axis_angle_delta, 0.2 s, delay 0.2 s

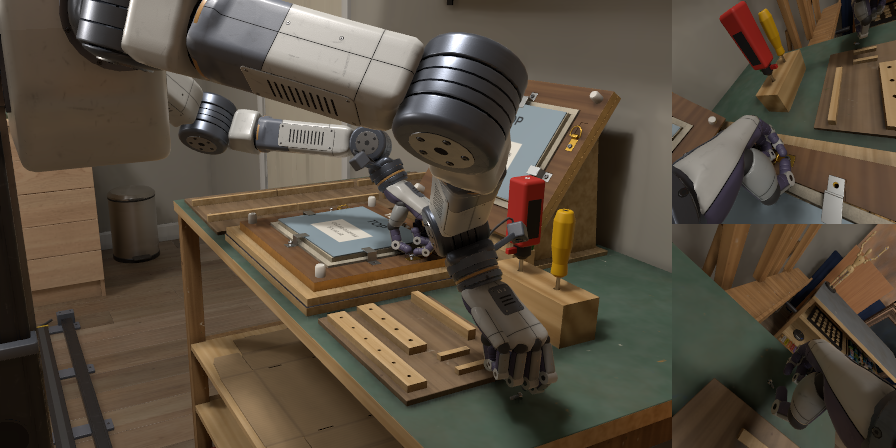R 476 -369 23, 0 0 -100, 14 -99 0, 9, tips 17 30 107, 18 64 108, 6 44 74, -10 40 66, -21 39 59. L 580 29 50, -13 -11 -98, -64 77 0, 0, tips 18 -35 106, 19 -53 108, 7 -43 72, -10 -40 64, -21 -39 57. Base. Camera -82 -974 493, 43 85 -30, 89 -45 0

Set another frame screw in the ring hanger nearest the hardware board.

right position: 0.2 0.2 -1.8; rotation: 0.00 0.00 -1.00 2.0; gripper: 0.9; thumb: 0.1 0.0 0.0; middle: 0.0 0.0 0.0; ring: 0.0 0.0 0.0; little: -0.1 0.0 0.0
left position: 0.0 0.0 0.0; thumb: 0.0 0.1 0.0; index: 0.0 0.1 0.0; middle: 0.0 0.0 0.0; ring: 0.0 0.0 0.0; little: 0.0 0.0 0.0
base: 0.0 0.0 0.0
